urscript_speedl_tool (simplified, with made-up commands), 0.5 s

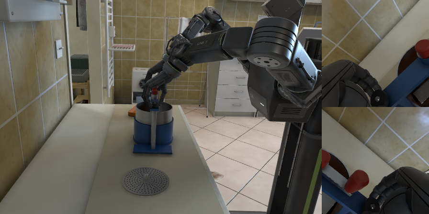R -12 277 1055, 1 100 0, -100 1 3, 20, tips 14 24 104, 17 57 105, 3 56 104, -10 54 102, -23 56 92. L -8 278 858, 2 100 0, 100 -2 -3, 20, tips 11 -24 104, 17 -57 105, 4 -57 105, -10 -52 102, -23 -54 91. Base. Camera 1275, 1 32 95, 100 -4 0

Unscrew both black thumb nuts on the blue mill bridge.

right: speedl(in_tool([-0.004, 0.000, 0.000, 0.00, 0.00, -1.39]), a=5)
right: rq_move(190)
right: set_thumb([-0.002, -0.046, 0.017])
right: set_index([0.000, 0.027, 0.007])
right: set_middle([-0.001, 0.011, 0.003])
right: set_ring([0.000, 0.003, 0.000])
right: set_little([0.000, 0.003, 0.000])
left: speedl(in_tool([0.003, 0.001, 0.000, 0.01, 0.01, -1.39]), a=5)
left: rq_move(189)
left: set_thumb([-0.009, 0.046, 0.017])
left: set_index([0.001, -0.034, 0.010])
left: set_middle([-0.002, -0.019, 0.005])
left: set_ring([0.000, -0.003, 0.000])
left: set_little([0.000, -0.003, 0.000])
set_base([0.000, 0.000, 0.000])
